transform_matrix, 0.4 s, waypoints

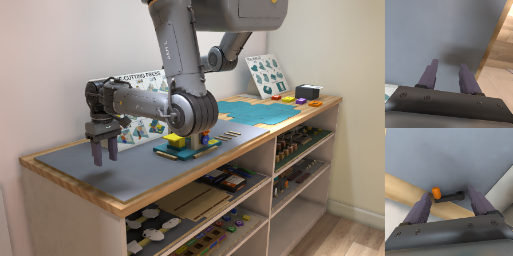R 572 -376 877, -3 3 -100, -65 76 5, 79. L 294 227 899, 0 0 -100, 1 100 0, 46. Base. Camera -541 831 1307, 60 -74 -30, -77 -63 0
right matrix: -0.758 -0.652 -0.032 0.572 -0.652 0.757 0.034 -0.376 0.002 0.047 -0.999 0.877; gripper: 0.079
left matrix: -1.000 0.012 0.001 0.294 0.012 1.000 -0.005 0.227 -0.001 -0.005 -1.000 0.899; gripper: 0.046
base: 0.000 0.000 0.000

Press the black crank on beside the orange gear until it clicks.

right matrix: -0.758 -0.652 -0.031 0.572 -0.653 0.757 0.034 -0.376 0.001 0.046 -0.999 0.865; gripper: 0.039
